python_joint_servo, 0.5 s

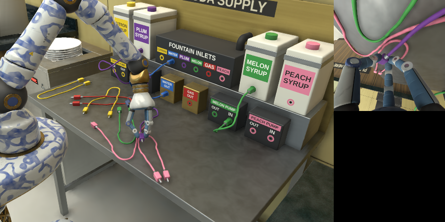R joints 6 33 -13 111 -29 48 41, 414 -223 40, -25 -41 -88, 81 -58 4, 9, tips 0 -27 145, 5 0 148, -4 0 148. Torso joints 475. Base. Camera -226 -868 648, 66 57 -49, 67 -74 4
arm.servo_j([0.104, 0.579, -0.218, 1.938, -0.501, 0.833, 0.711])
arm.gripper.move(0.009)
arm.move_thumb(0.000, -0.027, 0.145)
arm.move_index(0.005, 0.000, 0.148)
arm.move_middle(-0.004, 0.000, 0.148)
torso.move(0.475)
base.move(0.000, 0.000, 0.000)

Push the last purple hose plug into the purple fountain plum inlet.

arm.servo_j([0.117, 0.543, -0.178, 1.877, -0.471, 0.903, 0.611])
arm.gripper.move(0.034)
arm.move_thumb(0.000, -0.001, 0.133)
arm.move_index(-0.032, -0.018, 0.112)
arm.move_middle(0.033, -0.019, 0.111)
